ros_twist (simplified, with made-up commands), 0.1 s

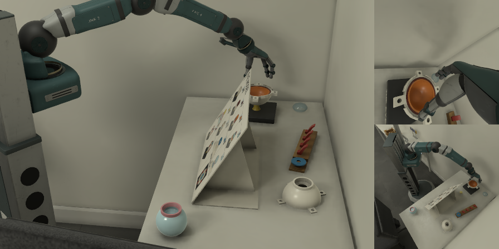R 779 -283 154, -3 -9 -100, 97 -25 0, 95, tips 15 -9 124, 24 100 125, 6 102 125. Base. Camera -597 -1381 887, 60 65 -47, 73 -68 -2

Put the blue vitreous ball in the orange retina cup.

twist: {linear: {x: -0.133, y: -0.004, z: 0.127}, angular: {x: 0.00, y: 0.01, z: -0.09}}
gripper: {position: 0.076}
thumb: {thumb_x: 0.000, thumb_y: 0.000, thumb_z: 0.000}
index: {index_x: -0.002, index_y: 0.009, index_z: 0.002}
middle: {middle_x: 0.000, middle_y: 0.000, middle_z: 0.000}
cmd_vel: {linear: {x: 0.000, y: 0.000}, angular: {z: 0.00}}
